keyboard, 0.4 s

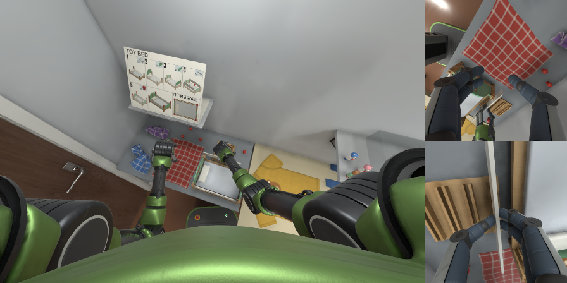R 63 1002 406, -4 99 -11, -31 -12 -94, 0, tips 0 -7 144, 12 9 146, -12 9 147. L -232 833 352, 0 100 0, -27 0 96, 42, tips 0 30 145, 12 -29 147, -12 -29 147. Base. Camera 1066, 0 88 47, 100 0 0

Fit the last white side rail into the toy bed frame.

R> d12 r52 s10
